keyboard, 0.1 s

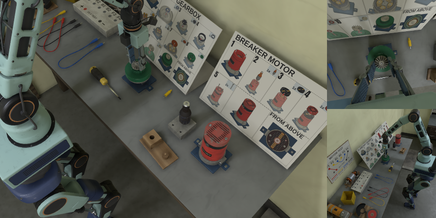R -106 895 811, 0 100 0, 73 0 -68, 44. Base. Camera 1005, 0 84 55, 100 0 0

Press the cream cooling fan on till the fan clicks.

> r1 s1 x9
